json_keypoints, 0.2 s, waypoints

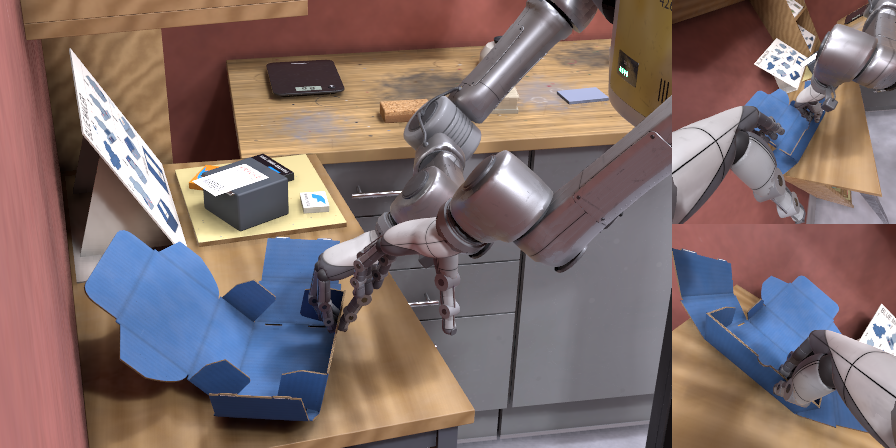R 639 87 54, 13 -3 -99, 96 -25 13, 0, tips 17 44 134, 23 58 136, 6 56 135, -11 54 131. L 599 288 204, 5 -7 -100, -58 81 -9, 104, tips 9 10 133, 24 -112 135, 7 -113 135, -11 -113 132. Base. Camera 985 1333 911, -23 -85 -47, -96 27 -1
{"right": {"points": [624.3, 91.2, 173.2, 629.9, 89.7, 53.0, 649.0, 84.6, 55.6], "thumb": [17.5, 44.2, 134.0], "index": [23.2, 58.0, 135.6], "middle": [5.6, 56.4, 134.7], "ring": [-11.1, 54.3, 131.3]}, "left": {"points": [593.2, 296.0, 323.5, 563.5, 337.6, 198.6, 635.3, 237.5, 209.4], "thumb": [8.8, 10.0, 132.9], "index": [24.4, -112.2, 134.6], "middle": [6.5, -112.7, 135.0], "ring": [-10.8, -113.0, 131.5]}, "base": [0.0, 0.0, 0.000]}

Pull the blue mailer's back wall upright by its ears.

{"right": {"points": [607.8, 71.3, 172.3, 612.7, 69.4, 52.0, 631.9, 64.4, 54.6], "thumb": [21.5, 78.1, 116.1], "index": [21.0, 37.5, 125.6], "middle": [5.5, 49.0, 131.2], "ring": [-11.6, 50.8, 129.5]}, "left": {"points": [592.8, 297.1, 323.0, 563.2, 338.3, 197.8, 636.2, 239.1, 209.1], "thumb": [8.4, 10.2, 132.3], "index": [24.5, -112.6, 134.5], "middle": [6.6, -113.0, 134.9], "ring": [-10.9, -113.5, 131.0]}, "base": [-0.3, 0.6, 0.000]}
